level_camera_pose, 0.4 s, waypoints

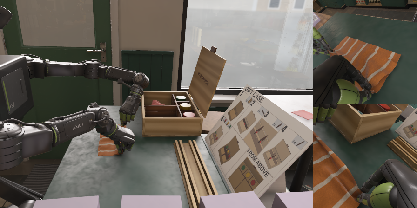R -117 528 786, -11 98 18, 87 0 49, 0, tips 14 41 126, 17 53 126, 6 45 63, -10 43 56, -22 41 51. L -136 525 1007, -13 99 5, 35 0 94, 0, tips 13 -42 124, 18 -55 127, 6 -45 63, -10 -43 56, -22 -42 51. Base. Camera 1347, 1 38 92, 100 -4 0
R471632447489598518587500549000t500500500i500500500m500500500r500500500l500500500 L466631502487599505535500594000t500500500i500500500m500500500r500500500l500500500 B500500500

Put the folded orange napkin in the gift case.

R473633447490598518587500549000t502522491i503478490m500499501 L468631502487599505535500594000t504482493i502523490m500501502l501501501 B501500500
